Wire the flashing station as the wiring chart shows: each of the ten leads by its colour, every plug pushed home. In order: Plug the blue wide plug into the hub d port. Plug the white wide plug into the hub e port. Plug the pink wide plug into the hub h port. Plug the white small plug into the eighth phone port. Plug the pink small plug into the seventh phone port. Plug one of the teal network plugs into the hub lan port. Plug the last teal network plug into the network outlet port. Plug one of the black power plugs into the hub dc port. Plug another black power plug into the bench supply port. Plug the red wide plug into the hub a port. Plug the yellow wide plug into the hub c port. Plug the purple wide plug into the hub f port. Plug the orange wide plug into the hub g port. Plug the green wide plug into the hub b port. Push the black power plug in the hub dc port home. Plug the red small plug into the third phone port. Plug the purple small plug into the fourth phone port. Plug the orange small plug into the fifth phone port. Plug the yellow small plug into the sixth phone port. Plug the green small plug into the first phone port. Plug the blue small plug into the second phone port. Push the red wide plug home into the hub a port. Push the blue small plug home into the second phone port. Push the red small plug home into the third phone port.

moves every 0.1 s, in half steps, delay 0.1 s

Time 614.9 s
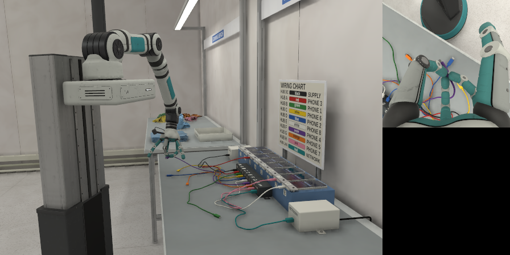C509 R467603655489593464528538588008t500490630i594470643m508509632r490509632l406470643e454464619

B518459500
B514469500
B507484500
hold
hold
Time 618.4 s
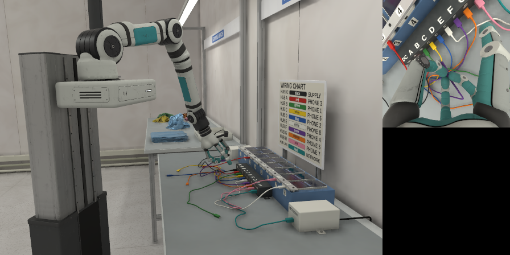C509 R536602628546589503411546493008t500490630i594470643m508509632r491509632l406470643e478455587

R584504514500486498500
R580506512500492498500
R565506512500496498500
R551506511500498498500
R543506508
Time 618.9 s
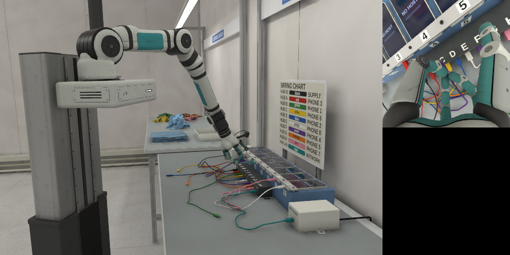C509 R558604632546589507413546483008t500490630i594470643m508509632r491509632l406470643e487466582

R537508506
R520504504
hold
hold
hold
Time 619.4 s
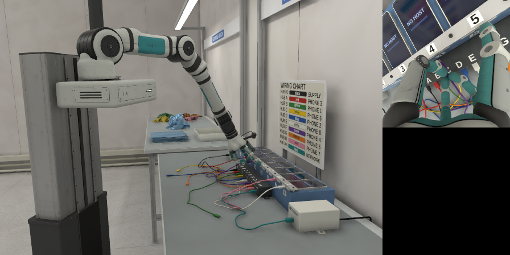C509 R565606634546588507413547483008t500490630i594470643m508509632r491509632l406470643e489473580

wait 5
Ri502499499r503499499l498499499
Rt500499501i509497495m498500499r503500499l491497494
R498498498500498500500t500497502i515495490m499501500r502501500l487496491
Ri514495490l487496491
R498498496t500497502i511497491m499502500r502501500l489496492
